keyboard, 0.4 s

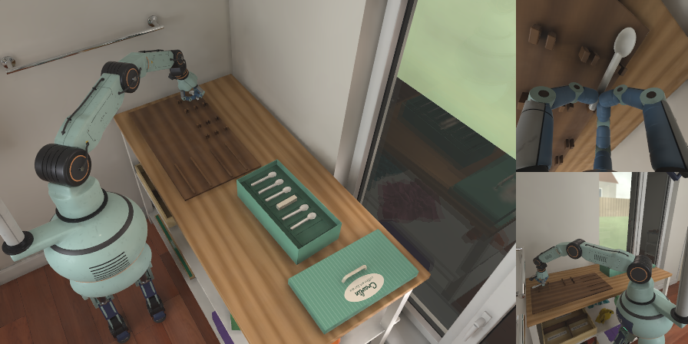R -287 1233 1615, 29 93 22, 81 -36 47, 3, tips 0 -14 132, 5 2 131, -7 6 133. Base. Camera 1274, 0 73 68, 100 0 0

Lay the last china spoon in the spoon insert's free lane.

> r5 x3 thumb 0 3 -1 index -3 -2 -2 middle 3 -2 -2
